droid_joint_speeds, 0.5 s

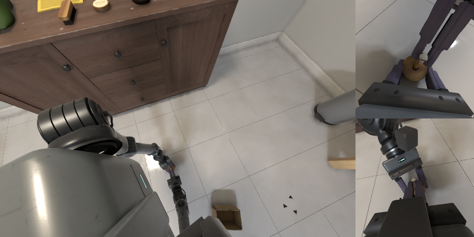R joints -4 14 -69 50 -8 20 -7, 123 35 91, 17 80 -57, 98 -20 0, 8. L joints -10 2 -12 32 -36 -3 121, 125 52 29, 12 -63 -76, -98 -19 0, 56. Torso joints 18. Base. Camera 190 47 1125, 19 31 -93, 85 -53 0

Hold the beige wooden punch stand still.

[0.07, -0.16, -0.02, -0.36, 0.00, 0.18, -0.02, 1.00, 0.00, 0.00, 0.00, 0.00, 0.00, 0.00, 0.00, 0.45, 0.000, 0.000, 0.000, 0.000]
